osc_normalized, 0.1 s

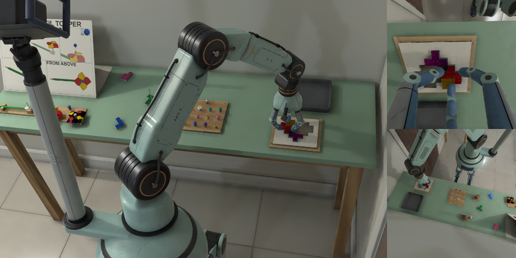R 373 -346 41, -3 0 -100, 50 86 -2, 34, tips 0 -25 147, 22 13 147, -22 12 147. Base. Camera -732 -447 1239, 63 25 -73, 24 -96 -12

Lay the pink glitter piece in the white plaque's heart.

[0.000, 0.000, 0.007, 0.000, 0.000, 0.000, 0.52, 0.000, 0.000, 0.000, 0.000, 0.000, 0.000, 0.000, 0.000, 0.000, 0.000, 0.000, 0.000]
